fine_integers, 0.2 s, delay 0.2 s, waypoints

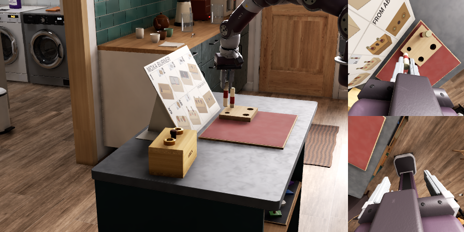R 344 -67 1139, 0 0 -100, 0 -100 0, 94. L 631 280 1008, 18 -4 -98, -26 -96 -1, 17. Base. Camera -934 1178 1495, 87 -38 -32, -40 -92 -1
34397,-6700,113923,31410,1,-49,9400,63101,28011,100776,30881,-4167,2809,1658,0,0,0

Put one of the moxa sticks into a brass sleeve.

34385,-6605,113947,31411,0,-16,9400,57383,34889,102776,30817,-4157,2658,0,-4,1,1
